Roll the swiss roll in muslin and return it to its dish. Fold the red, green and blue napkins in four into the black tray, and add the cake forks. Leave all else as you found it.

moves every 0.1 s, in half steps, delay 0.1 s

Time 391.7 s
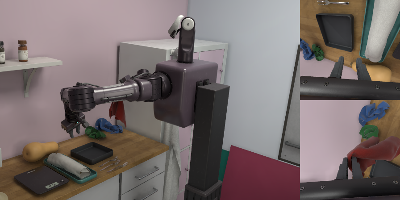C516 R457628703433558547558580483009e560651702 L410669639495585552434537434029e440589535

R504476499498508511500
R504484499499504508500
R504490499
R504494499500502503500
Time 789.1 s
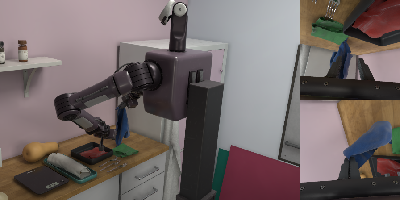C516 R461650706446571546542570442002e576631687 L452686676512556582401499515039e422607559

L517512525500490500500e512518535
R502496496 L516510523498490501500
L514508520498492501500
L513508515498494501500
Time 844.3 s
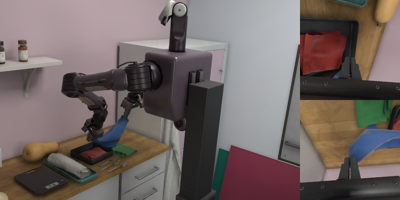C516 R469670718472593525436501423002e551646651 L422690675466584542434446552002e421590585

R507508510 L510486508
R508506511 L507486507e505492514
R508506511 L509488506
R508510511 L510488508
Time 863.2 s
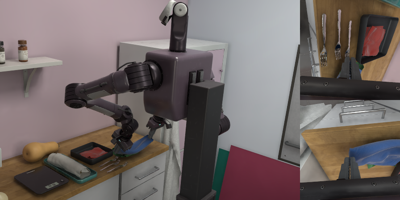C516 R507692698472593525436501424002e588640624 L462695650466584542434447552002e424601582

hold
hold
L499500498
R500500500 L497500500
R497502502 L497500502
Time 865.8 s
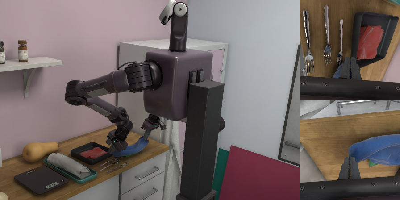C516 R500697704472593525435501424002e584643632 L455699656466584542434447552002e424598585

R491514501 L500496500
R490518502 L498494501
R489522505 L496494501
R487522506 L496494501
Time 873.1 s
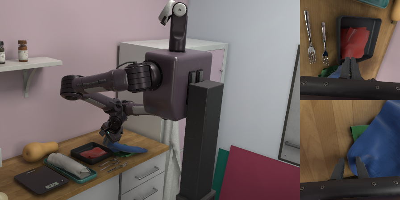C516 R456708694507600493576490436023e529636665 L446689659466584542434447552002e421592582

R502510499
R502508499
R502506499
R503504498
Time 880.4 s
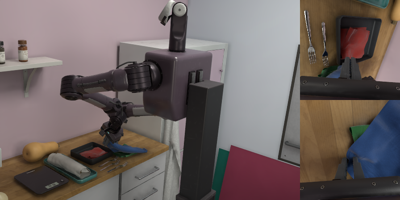C516 R457711694508599493576490436013e530636666 L446689659466584542434447552002e421592582

R505496497500500500497
hold
R503500498501500502497
hold
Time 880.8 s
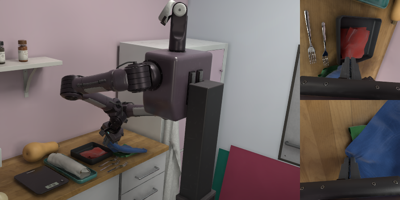C516 R457710693508599493576490436002e530637666 L446689659466584542434447552002e421592582

R502500499500500500500
R502500499500500500504
R502498499
hold
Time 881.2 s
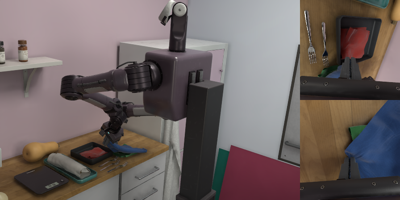C516 R457710693507600493576490436002e530637666 L446689659466584542434447552002e421592582

R503498498
R503496498
hold
R500494500
R500492500
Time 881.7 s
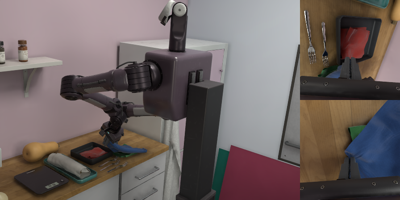C516 R457710693507600493576490436002e531637665 L446689659466584542434447552002e421592582

R500488503502500503500
R498486504503500505500
R498486504505500504500
R499484506505500504500
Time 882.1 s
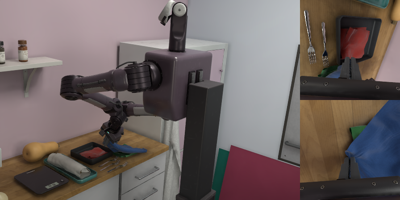C516 R456708694505600495576493436002e531637665 L446689659466584542434447552002e421592582

R497484507505500507500
R497484507505500507500
R497484507505500507500
R496484505503500505500
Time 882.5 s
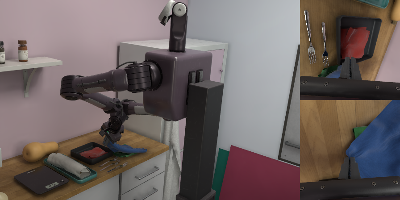C516 R456705696501600498576498435002e533638665 L446689659466584542434447552002e421592582

R496486505503500505500
R496488505505500504500
R500492503504500502500
R501494502
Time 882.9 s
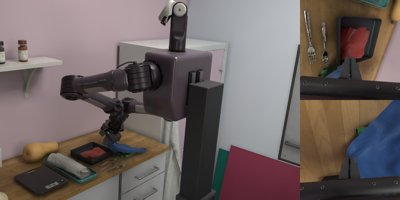C516 R454702697498600502576503436002e534639665 L446689659466584542434447552002e421592582

R502496499501500502500
hold
hold
hold
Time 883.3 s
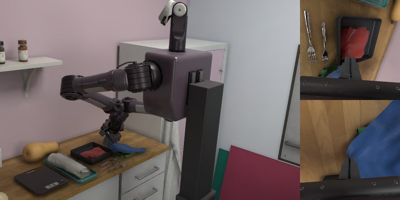C516 R454702698497600503576504436002e535639665 L446689659466584542434447552002e421592582

hold
R504496502 L502498499
R505494504501500502500 L501496502
R506490505504500502500 L502492506
R510486508505500504500 L501490509501500502500
R512482514505500504500 L502488510504500502500
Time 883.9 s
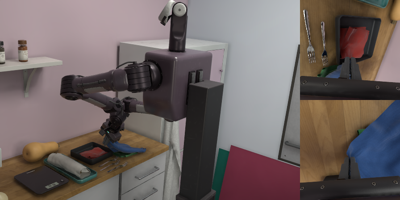C516 R455701699496600504576506436002e536639665 L446688660466584542434447552002e421592582

R513480515508500504500 L502486510
R514478517509500506500 L502484513503502500500
R517478520509500506500 L501484516504502502500
R516474523511500505500 L501482519504500502500
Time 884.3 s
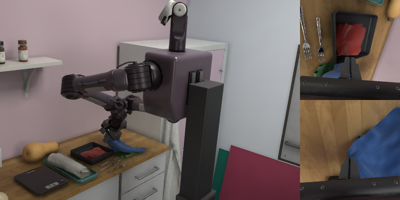C516 R458696703492599510576513436002e541641665 L446685663465582545435444551002e421591583

R518474522511500505500 L501482519504500502500
R518474522512500506500 L500482517504500502500
R518474522512500506500 L500482517505500504500
R518472522512500506500 L501482519505500504500
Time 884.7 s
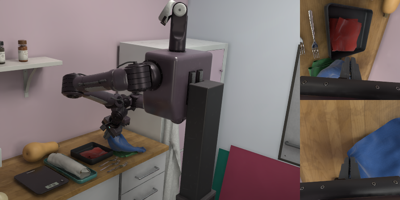C516 R461691708488598517575520437002e545642666 L446682667464581547435442550002e421590584

R517472520512500506500 L501482519
R515476519511500505500 L500482517502500503500
R514478520509500506500 L500484514502500503500
R513478518509500506500 L503486515504500502500
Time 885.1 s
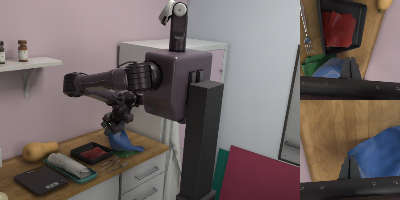C516 R464686713484595526574529440002e551642669 L446678671462578549437439548002e422590587

R513478515511500505500 L503486515504500502500
R515478514511500505500 L500486514502500503500
R512478514511500505500 L500486514502500503500e506492515
R512478514511500505500 L501486516502500503500
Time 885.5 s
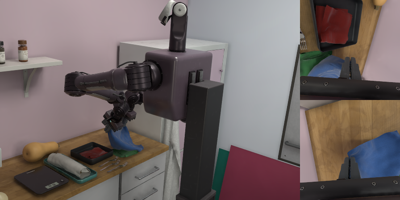C516 R467681717480592533573536442002e557641672 L446675675460577550438437547002e423590589

R515478514512500506500 L501486516502500503500
R514478512512500506500 L501486516504500502500
R514478512512500506500 L501486516504500502500
R514478512509500506500 L501486516502500503500
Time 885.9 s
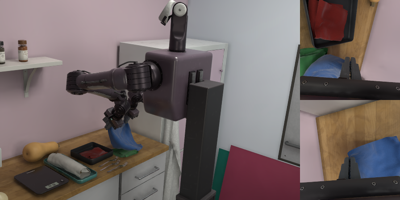C516 R470677720476588540571544445002e565639677 L446673679459575552439435546002e424589591

R514478512511500505500 L503486515502500503500
R512480511511500505500 L503488515502498503500
R514480510511500505500 L503490515502498503500
R514480510511500505500 L502488513502500503500
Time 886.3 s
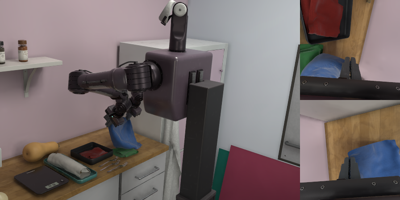C516 R472673723473584547569551449002e572635682 L446670684457573553441433544002e426589594

R513480508511502505500 L502488510
R512482506508502504500 L504490512503500500500
R511484509508500504500 L504492512504500502500
R511486509508500501500 L504490509
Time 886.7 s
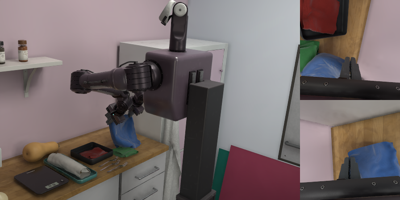C516 R476669726470579554567558453002e580629688 L447668688455571554442431543002e428589597

R511484509508500501500 L504490509
R513484508507500503500 L505492511501500502500
R514484510507500503500 L505492511
R516486509508500501500 L507490510501500502500e508494514
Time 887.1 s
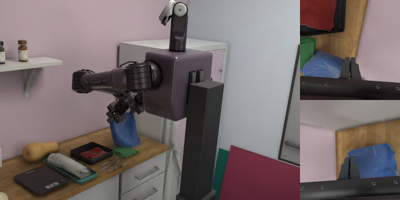C516 R478666729469576558566561456002e583625691 L447666690455570555443430542002e429589598

R516486509508500501500 L507490510
R513486508507500503500 L505492511501500502500
R513486508507502503500 L504492509
R513486508508502501500 L506492508
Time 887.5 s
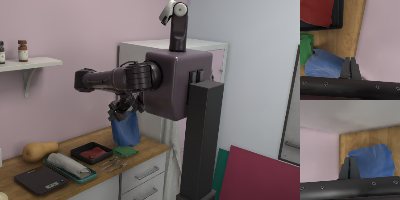C516 R481663731468572562565564459002e587619695 L449665693454570555443429542002e431589601

R512488506508500501500 L506494508501500502500
R512490506506500501500 L505494507
R511490505506500501500 L505494507503500500500
R508490504 L503494505
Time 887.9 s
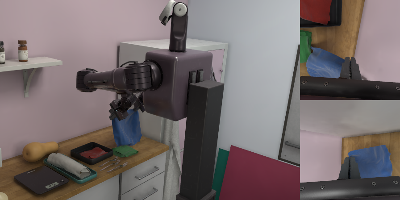C516 R483661733467568565564567462002e590614698 L450664696453569555444429542002e432589603

R507492503503500500500 L502494503
R506494501503502500500 L503496500
hold
L500498497
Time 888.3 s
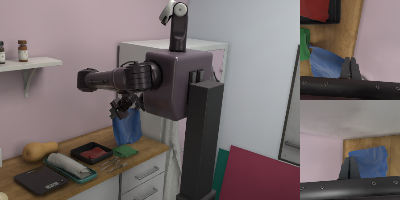C516 R485660735467567567563568463002e592611699 L450663698453568556444428541002e433589604

hold
hold
hold
hold
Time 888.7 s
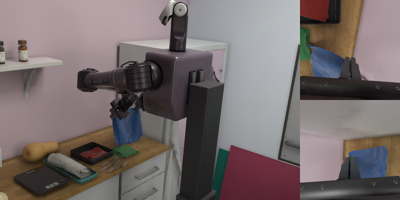C516 R485660735468566567563568463002e592611699 L450663698453568556444428541002e433589604

hold
hold
L499498496
hold
hold
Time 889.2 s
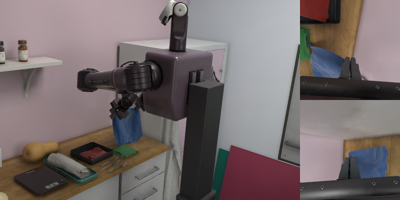C516 R485660735468566567563568463002e592611699 L450663698453568556444428541002e433589604

hold
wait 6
R502498496 L504498495
R504498495 L505500494
R507502493 L507502493
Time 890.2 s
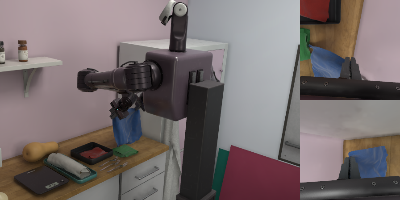C516 R485660735468566567563568463002e592611699 L451663697453568556444428541002e433589604

R510504490 L509504491
R513504491 L512504489
R516506489499500498500 L515506490499500498500
R517506486 L516506489
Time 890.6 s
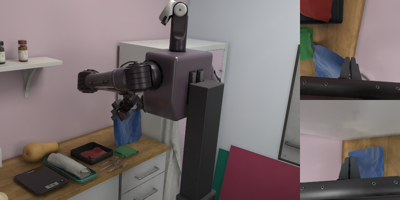C516 R488661733468567567563568463002e594609699 L453665696454569556444428541002e433590604

R517508486499500498500 L515508487
R516508489499500498500 L515510487499500498500
R515508487499500498500 L517510486e506504505
R517510486499500498500 L517508486499500498500e506502505
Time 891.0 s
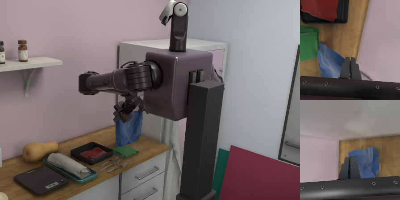C516 R491663731469568566564567462002e596607699 L456667694454570555443430542002e434592604

R517510486499500498500 L514508485497500500500
R515508487499500498500 L514508485496500498500
R514510485498500497500 L514510485
R514510485498502497500 L514510485498500497500
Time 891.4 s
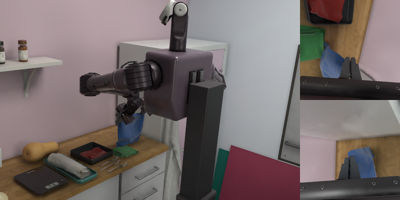C516 R495666729470569565565565461002e598604699 L459669692455572554442431543002e435594604

R514510485498502497500 L516510484498500497500
R514512485497500495500 L516512484497500495500
R516514484497500495500 L516514484497500495500
R516512484497502495500 L515512482497502495500
